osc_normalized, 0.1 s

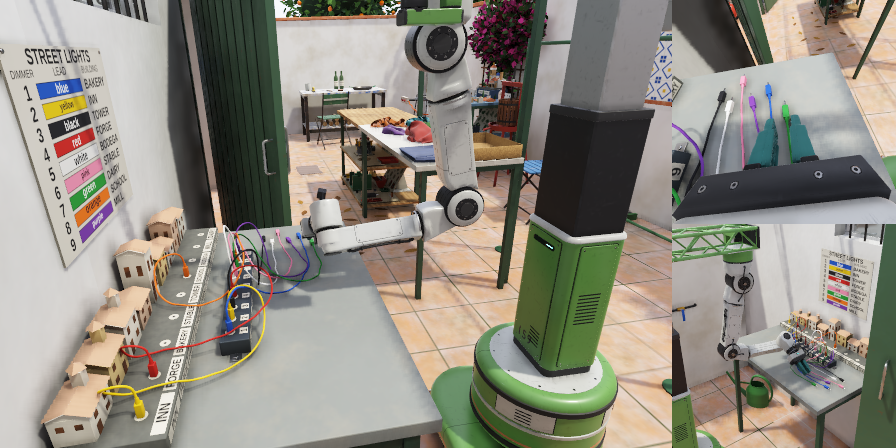R 596 -216 59, 8 -81 -58, -100 -9 -2, 21. Base. Camera 681 929 562, -12 -92 -38, -99 15 -3

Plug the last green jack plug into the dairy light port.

[0.001, -0.002, -0.004, 0.000, 0.000, 0.000, 0.56, 0.000, 0.000, 0.000]
